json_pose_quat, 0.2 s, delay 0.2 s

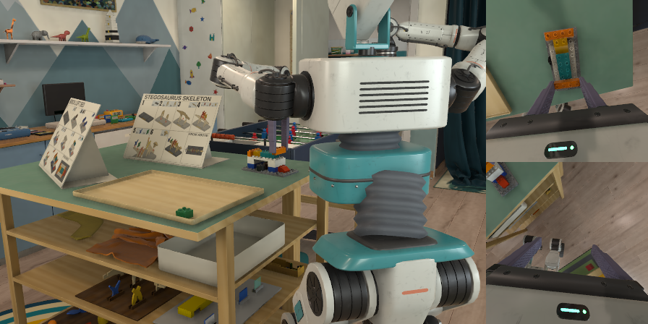R 369 -218 232, 0 0 -100, -2 -100 0, 128. L 553 82 90, 0 0 -100, 62 -79 0, 62. Base. Camera -982 537 394, 96 -20 -22, -21 -98 -2
{"right": {"position": [0.369, -0.218, 0.232], "rotation": [0.001, -1.000, 0.011, -0.002], "gripper": 0.128}, "left": {"position": [0.553, 0.082, 0.090], "rotation": [0.000, -0.946, -0.325, 0.001], "gripper": 0.062}, "base": [0.000, 0.000, 0.000]}

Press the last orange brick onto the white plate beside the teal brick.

{"left": {"position": [0.554, 0.083, 0.074], "gripper": 0.051}}
